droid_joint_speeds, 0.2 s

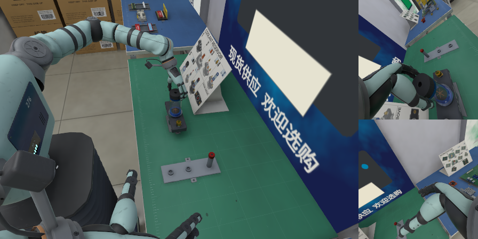R joints -3 93 54 129 -108 90 -89, 362 -303 529, 44 75 -48, 71 -63 -33, 81, tips 13 -10 103, 18 89 104, 3 90 105. L joints 54 72 -53 93 119 -61 -17, 509 282 191, 0 1 -100, -54 84 1, 63, tips 13 -2 105, 20 -78 105, 6 -77 106. Torso joints 312. Base. Camera 352 -412 801, 17 65 -74, 98 -22 3

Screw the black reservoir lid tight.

[0.00, 0.01, 0.00, 0.00, 0.00, 0.00, 0.01, 0.00, 0.000, 0.000, 0.000, 0.000, 0.000, 0.000, 0.000, 0.000, 0.000, 0.16, 0.33, -0.44, 0.80, -2.00, 0.63, 3.08, 0.22, 0.000, 0.000, 0.000, 0.000, 0.000, 0.000, 0.000, 0.000, 0.000, 0.000, 0.000, 0.000, 0.00]
